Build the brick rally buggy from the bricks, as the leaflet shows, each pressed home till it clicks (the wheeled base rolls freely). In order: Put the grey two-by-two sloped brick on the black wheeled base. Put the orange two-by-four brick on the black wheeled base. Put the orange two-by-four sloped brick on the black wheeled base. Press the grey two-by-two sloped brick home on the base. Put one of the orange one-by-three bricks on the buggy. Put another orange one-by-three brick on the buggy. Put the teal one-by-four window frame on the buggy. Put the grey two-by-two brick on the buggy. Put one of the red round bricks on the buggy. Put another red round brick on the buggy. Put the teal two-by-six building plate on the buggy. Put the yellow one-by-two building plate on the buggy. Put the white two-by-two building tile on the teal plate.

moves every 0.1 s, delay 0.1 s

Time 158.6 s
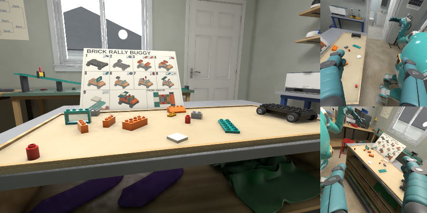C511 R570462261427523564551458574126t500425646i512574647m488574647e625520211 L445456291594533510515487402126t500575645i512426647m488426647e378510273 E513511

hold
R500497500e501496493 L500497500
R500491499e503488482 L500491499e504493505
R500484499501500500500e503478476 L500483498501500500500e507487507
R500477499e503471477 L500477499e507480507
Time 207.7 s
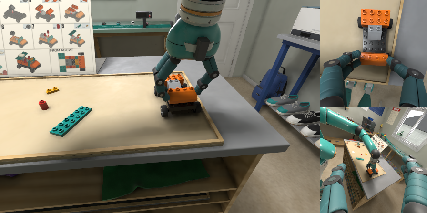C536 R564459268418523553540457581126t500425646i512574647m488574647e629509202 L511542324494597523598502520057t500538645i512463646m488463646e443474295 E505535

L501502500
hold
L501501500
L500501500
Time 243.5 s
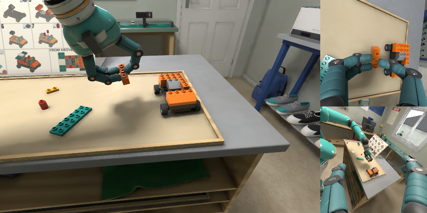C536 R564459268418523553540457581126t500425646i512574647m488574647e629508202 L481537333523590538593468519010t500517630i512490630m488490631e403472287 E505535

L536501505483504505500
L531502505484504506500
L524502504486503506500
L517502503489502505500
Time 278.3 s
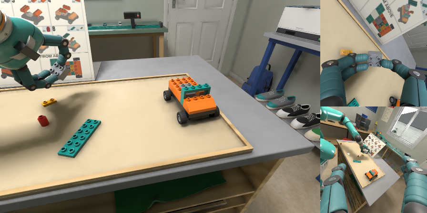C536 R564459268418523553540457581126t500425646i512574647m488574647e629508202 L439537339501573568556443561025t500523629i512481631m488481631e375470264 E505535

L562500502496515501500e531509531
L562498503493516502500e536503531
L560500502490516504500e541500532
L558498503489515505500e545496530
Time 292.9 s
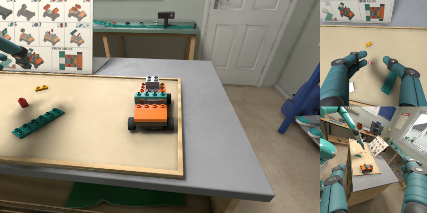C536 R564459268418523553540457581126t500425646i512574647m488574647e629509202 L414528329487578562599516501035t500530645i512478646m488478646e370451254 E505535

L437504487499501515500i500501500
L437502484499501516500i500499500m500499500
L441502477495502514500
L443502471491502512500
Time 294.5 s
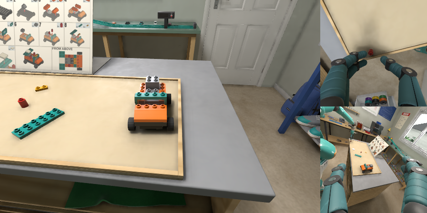C536 R564459268418523553540457581126t500425646i512574647m488574647e629508202 L331543304500600500592500462030t500524645i512477647m488477647e365455246 E505535

L499508499500500500500
L500503500
hold
hold
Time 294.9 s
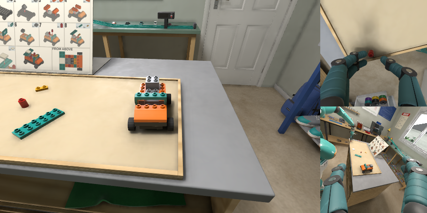C536 R564459268418523553540457581126t500425646i512574647m488574647e629509202 L331545304501600500592499461030t500524645i512477647m488477647e365456247 E505535

hold
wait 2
L498505500
L497511501
L498513501500500501500
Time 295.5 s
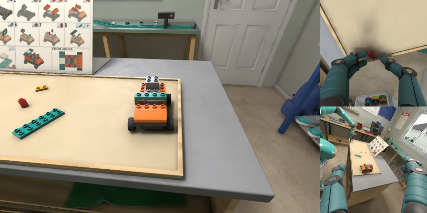C536 R564459268418523553540457581126t500425646i512574647m488574647e629509202 L330546304500600500592500462030t500524645i512477647m488477647e365456247 E505535

L499511501
L500508499
L500506500
hold
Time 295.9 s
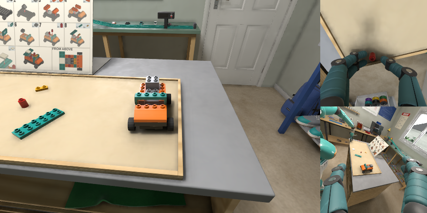C536 R564459268418523553540457581126t500425646i512574647m488574647e629509202 L329551305499600500592500462030t500524645i512477647m488477647e366459249 E505535

hold
hold
Lt500495500i500505500m500505500
hold
Li500505500m500505500
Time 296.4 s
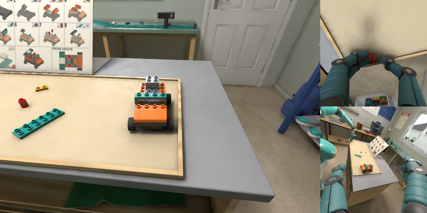C536 R564459268418523553540457581126t500425646i512574647m488574647e629509202 L330551305499600500592501462026t500522645i512479647m488479647e366460249 E505535

Lt500495500i500505500m500505500
Lt500495500i500505500m500505500
Li500505500m500505500
Lt500495500i500505500m500505500
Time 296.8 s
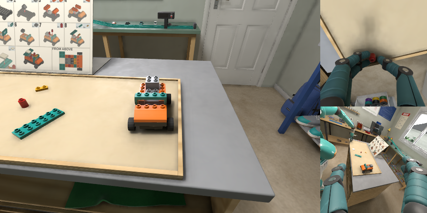C536 R564459268418523553540457581126t500425646i512574647m488574647e629509202 L330551305499600500592501462014t500516645i512485647m488485647e366460249 E505535

Lt500495500i500505500m500505500
Li500505500m500505500
Lt500499500i500501500m500501500
Lt500496498i500504498m500504498
Lt500491496i500507497m500507497
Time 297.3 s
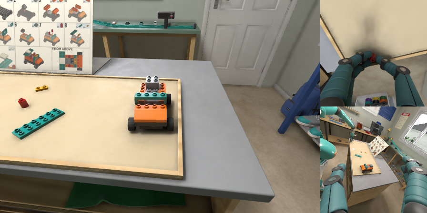C536 R564459268418523553540457581126t500425646i512574647m488574647e629509202 L329551305499600500592501462008t500513646i512488647m488489647e366460249 E505535

Lt500488495i500509496m500509496
Lt500489495
Lt500489495i500510496
hold
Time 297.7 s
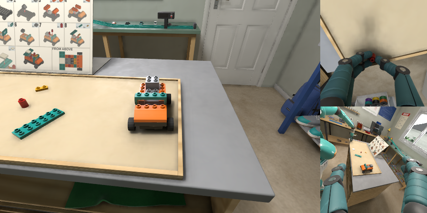C536 R564459268418523553540457581126t500425646i512574647m488574647e629509202 L330551305499600500592501462005t500511645i512489647m488490646e366460249 E505535

Lm500508497
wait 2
L500497500
L501492500
L503481500502500502500
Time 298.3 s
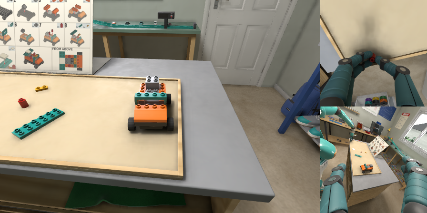C536 R564459268418523553540458581126t500425646i512574647m488574647e629509202 L330551305499600500592500461004t500511645i512489647m488490646e366459249 E505535

L507472501504499504500
L516472501507499508500
L526478502511498512500
L535484503514498513500
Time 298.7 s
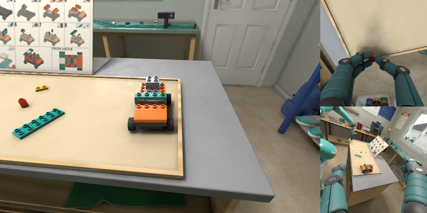C536 R564459268418523553540457581126t500425646i512574647m488574647e629509202 L333541305493600506592509463004t500511645i512489647m488490646e364450240 E505535

L541488504515498511500
L546491505516498509500
L550493505516497508500
L554494505517497506500
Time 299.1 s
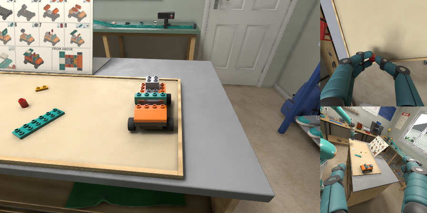C536 R564459268418523553540457581126t500425646i512574647m488574647e629509202 L350535307475593526590533470004t500511645i512489647m488490646e362443228 E505535

L555495507517498503500
L555496513514499499500
L557496519511499495500
L557497521507498491500
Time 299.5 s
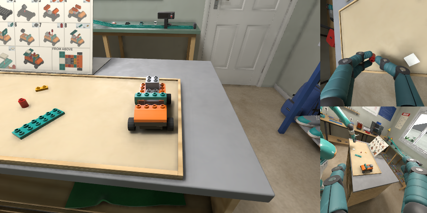C536 R564459268418523553540457581126t500425646i512574647m488574647e629509202 L373533311469583546588543482004t500511645i512489647m488490646e362444230 E505535

Re500501500 L559498520502499489500e508507534
L562498517500500488500e511505536
L561497514499499489500
L562498510499499489500
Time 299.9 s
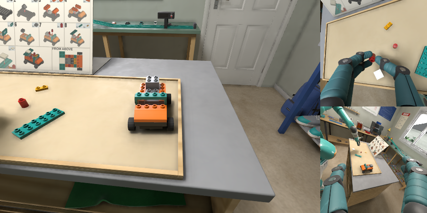C536 R564459268418523553540458581126t500425646i512574647m488574647e629509202 L400532320481584550594530486004t500511645i512489647m488490646e366447244 E505535

L564499508500499489500
L563500505500499489500e522508537
L564500503500499490500
L564499500500499490500
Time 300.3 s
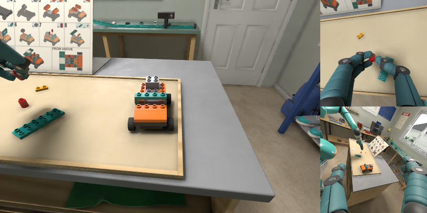C536 R564459268418523553540458581126t500425646i512574647m488574647e629509202 L431531324495587549598513488004t500511645i512489647m488490646e376452264 E505535

L564500497500499489500
L563500493499499489500
L562500491497498490500e535510532
L561501497493498493500e542507533
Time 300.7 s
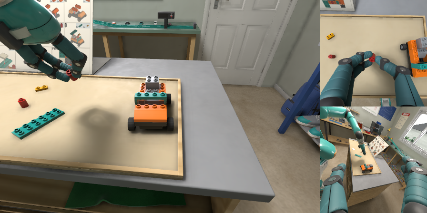C536 R564459268418523553540457581126t500425646i512574647m488574647e629508202 L456531323506587549599500489004t500511645i512489647m488490646e385457275 E505535

L559501505489498495500e547506531
L553501508486498498500
L547502507483497502500
L541502506482497504500
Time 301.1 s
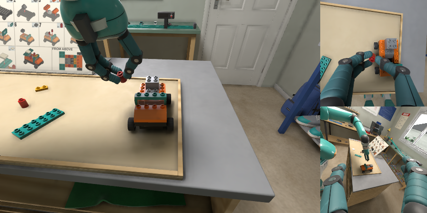C536 R564459268418523553540457581126t500425646i512574647m488574647e629509202 L481532324511593536599491494004t500511645i512489647m488490646e405460288 E505535

L535503506483498506500
L527504505485498506500
L521505503487498506500
L514506503491499505500
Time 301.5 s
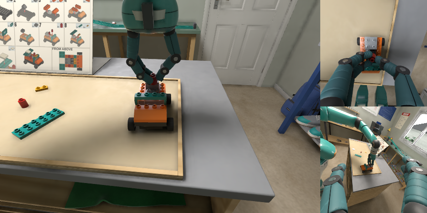C536 R564459268418523553540458581126t500425646i512574647m488574647e629509202 L497533326503599511600497499004t500511645i512489647m488490646e426462295 E505535

L508506502494500503500
L503506501497500502500
L500504500
L500502500
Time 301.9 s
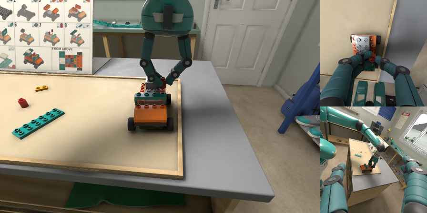C536 R564459268418523553540457581126t500425646i512574647m488574647e629509202 L501536326497600500600503500004t500511645i512489647m488490646e436464296 E505535

L500501500
hold
hold
hold
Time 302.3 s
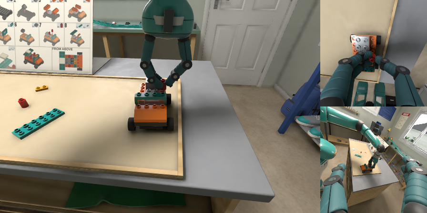C536 R564459268418523553540457581126t500425646i512574647m488574647e629509202 L501536326497600500600503500004t500511645i512489647m488490646e436465296 E505535

hold
hold
L500499500
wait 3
L500502497
L500504493
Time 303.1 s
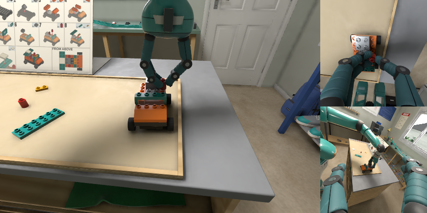C536 R564459268418523553540457581126t500425646i512574647m488574647e629509202 L501536326497600500600503500004t500511645i512489647m488490646e436465296 E505535

L499504495500500501500
L500503498
hold
hold
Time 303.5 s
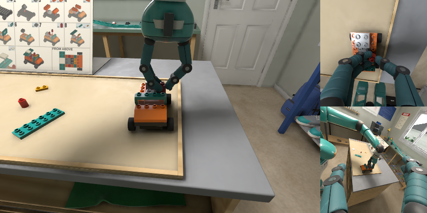C536 R564459268418523553540457581126t500425646i512574647m488574647e629509202 L501538324496600500600504500004t500511645i512489647m488490646e436465296 E505535

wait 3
L500501501
L500502501
L500502500
hold
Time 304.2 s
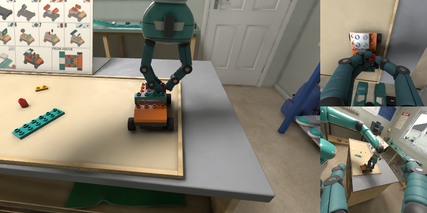C536 R564459268418523553540457581126t500425646i512574647m488574647e629509202 L501538325496600500600504500004t500511645i512489647m488490646e436465296 E505535

L499501500t500491496i500511495
hold
L499501500
L500502500
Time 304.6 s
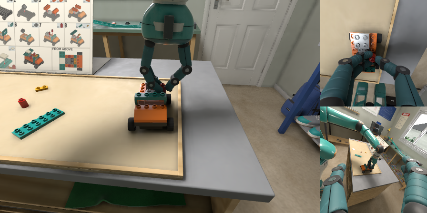C536 R564459268418523553540457581126t500425646i512574647m488574647e629509202 L501538325496600500600504500004t500511645i512490646m488490646e436466296 E505535

hold
hold
hold
L500503500
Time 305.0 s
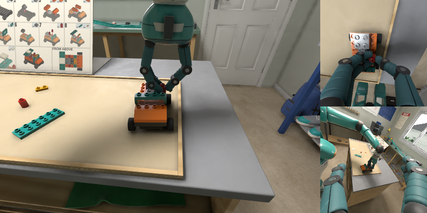C536 R564459268418523553540457581126t500425646i512574647m488574647e629509202 L501539325496600500600504500004t500511645i512490646m488490646e436466296 E505535

L500504500
hold
L500504499
L500505499
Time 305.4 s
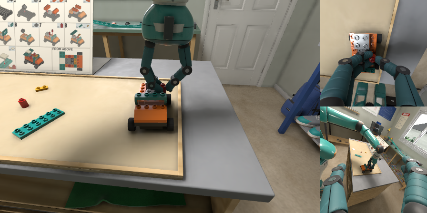C536 R564459268418523553540457581126t500425646i512574647m488574647e629509202 L501539325496600500600504500004t500511645i512490646m488491646e436466296 E505535

hold
hold
hold
hold
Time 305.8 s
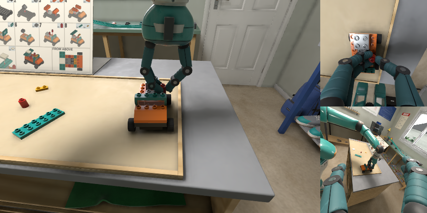C536 R564459268418523553540458581126t500425646i512574647m488574647e629509202 L501539325496600500600504500004t500511644i512490646m488491646e436466296 E505535

L499501499503500499500
L499498498506500499500
L500498499505500499500
L500499499
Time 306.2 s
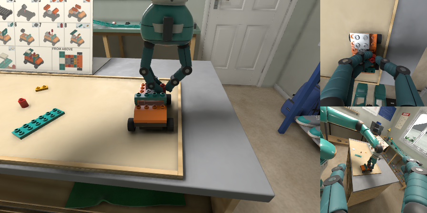C536 R564459268418523553540458581126t500425646i512574647m488574647e629509202 L501538324497600505600503500004t500511645i512490646m488491646e435465296 E505535

hold
hold
hold
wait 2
L500501500498500500500
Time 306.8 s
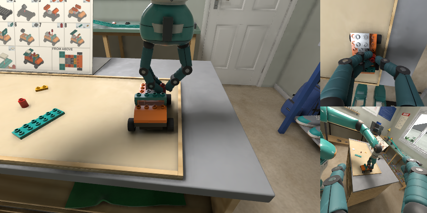C536 R564459268418523553540457581126t500425646i512574647m488574647e629509202 L501538324497600506600503500004t500511645i512490646m488491646e434465296 E505535

L500502500497500501500
L501502501
L501501500499500500500
L500501500
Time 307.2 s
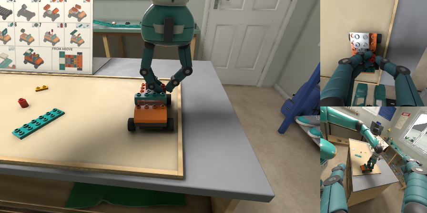C536 R564459268418523553540457581126t500425646i512574647m488574647e629509202 L501539324497600504600503500004t500511645i512490646m488491646e435465296 E505535

L498501500
L499501500
hold
L500501500
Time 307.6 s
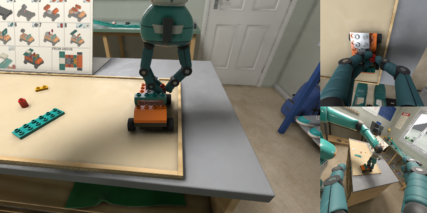C536 R564459268418523553540457581126t500425646i512574647m488574647e629509202 L501539324497600503600503500004t500511645i512490646m488491646e435465296 E505535

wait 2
L500502500
L500503500
L500504500
L500504500
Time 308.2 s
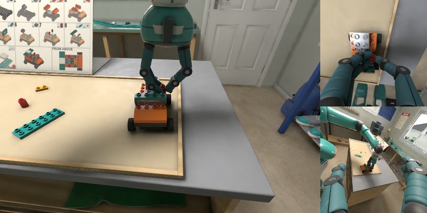C536 R564459268418523553540457581126t500425646i512574647m488574647e629509202 L501539324497600503600503500004t500511645i512490646m488491646e435466296 E505535

L500504500
hold
L500504500
L500505500
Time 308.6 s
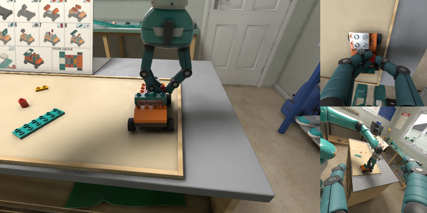C536 R564459268418523553540457581126t500425646i512574647m488574647e629509202 L501540324497600503600503500004t500511645i512490646m488491646e435466296 E505535

hold
hold
L500503499
L500501499t500493498i500507498m500506498
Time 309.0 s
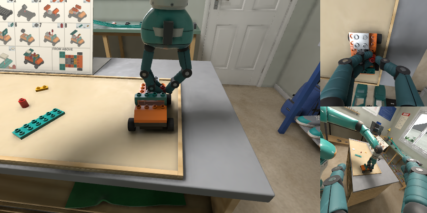C536 R564459268418523553540458581126t500425646i512574647m488574647e629509202 L501540324497600503600503500004t500511644i512490646m488491646e435466296 E505535

L500501500t500498499i500503499m500502499
L500501500t500501500i500499500m500499500
Lt500502500i500498500m500498500
Lt500503500i500497500m500497500
